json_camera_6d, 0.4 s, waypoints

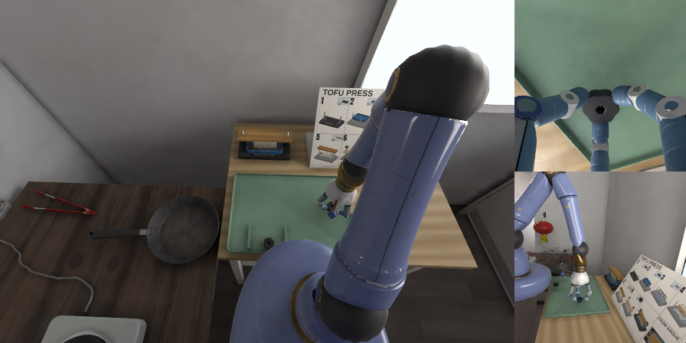R 252 118 801, 0 55 84, -51 -72 47, 28, tips 0 -21 146, 19 10 146, -21 12 146. Base. Camera 773, 0 -56 -83
{"arm": {"position": [0.252, 0.118, 0.801], "rotation": [-0.858, 0.430, -0.282, -0.514, -0.716, 0.472], "gripper": 0.028, "thumb": [0.000, -0.021, 0.146], "index": [0.019, 0.010, 0.146], "middle": [-0.021, 0.012, 0.146]}, "base": [0.000, 0.000, 0.000]}

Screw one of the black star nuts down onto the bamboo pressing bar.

{"arm": {"position": [0.216, 0.031, 0.809], "rotation": [-0.387, 0.829, -0.404, -0.922, -0.343, 0.180], "gripper": 0.013, "thumb": [0.000, -0.007, 0.140], "index": [0.001, 0.002, 0.137], "middle": [-0.003, 0.002, 0.137]}, "base": [0.000, 0.000, 0.000]}
